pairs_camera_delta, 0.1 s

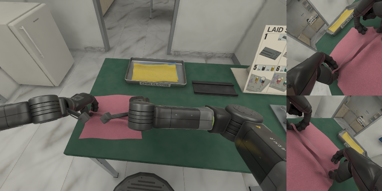R -29 82 574, 3 57 82, -13 -81 57, 30, tips 14 24 124, 24 69 126, 6 69 125, -10 40 66, -21 39 60. L -226 73 584, -1 57 82, -32 78 -54, 9, tips 15 -36 123, 23 -61 125, 6 -60 125, -10 -40 65, -21 -40 59. Base. Head 6 49. Camera 516, 0 -62 -78

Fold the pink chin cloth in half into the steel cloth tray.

R: position x=+0 y=+5 z=+2 rotation rx=-0.1 ry=+0.0 rz=-0.1 grip=-5 thumb thumb_x=+1 thumb_y=+2 thumb_z=+0 index index_x=+0 index_y=-6 index_z=-1 middle middle_x=+0 middle_y=-5 middle_z=+0 little little_x=+0 little_y=+0 little_z=+0 | L: position x=+0 y=+2 z=+1 rotation rx=-0.2 ry=-0.1 rz=+0.1 grip=-9 thumb thumb_x=+1 thumb_y=-10 thumb_z=-3 index index_x=-1 index_y=+8 index_z=-2 middle middle_x=+0 middle_y=+7 middle_z=-2 ring ring_x=+0 ring_y=+0 ring_z=-1 little little_x=+0 little_y=+0 little_z=-2 | base forward=+0 left=+0 turn_left=+0.0 | head pan=+0.1 tilt=-0.1
